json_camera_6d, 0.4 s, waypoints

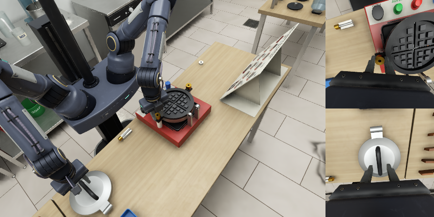R -307 295 780, 12 62 78, -63 66 -42, 41. L -23 30 892, 12 62 78, 85 -47 24, 25. Base. Camera 1692, -12 -61 -78
{"right": {"position": [-0.307, 0.295, 0.780], "rotation": [0.770, 0.437, -0.465, -0.627, 0.655, -0.422], "gripper": 0.041}, "left": {"position": [-0.023, 0.030, 0.892], "rotation": [-0.508, -0.633, 0.584, 0.853, -0.465, 0.237], "gripper": 0.025}, "base": [0.000, 0.000, 0.000]}

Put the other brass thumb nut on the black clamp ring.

{"right": {"position": [-0.308, 0.295, 0.780], "rotation": [0.770, 0.437, -0.465, -0.627, 0.654, -0.423], "gripper": 0.041}, "left": {"position": [-0.023, 0.030, 0.895], "rotation": [0.148, -0.788, 0.598, 0.981, 0.040, -0.190], "gripper": 0.001}, "base": [0.000, 0.000, 0.000]}
